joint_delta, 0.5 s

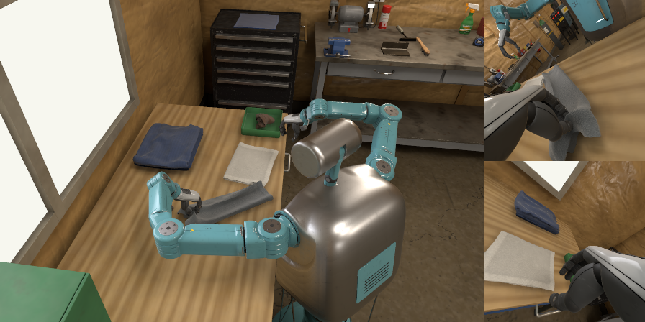R joints 122 61 -95 119 71 -69 54, 547 -238 1014, 9 2 -100, 98 15 9, 39, tips 15 20 124, 21 74 125, 4 74 125. L joints 97 57 -90 82 124 -75 -78, 520 287 871, -1 0 -100, 11 99 0, 2, tips 14 -41 123, 19 -59 125, 5 -58 125. Torso joints 212. Base. Camera -405 724 1979, 62 -46 -64, -59 -81 1

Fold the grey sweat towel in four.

R499500500500500501500499t500500500i500500500m500500500 L539491511543480485575498t506467482i501524489m500512494
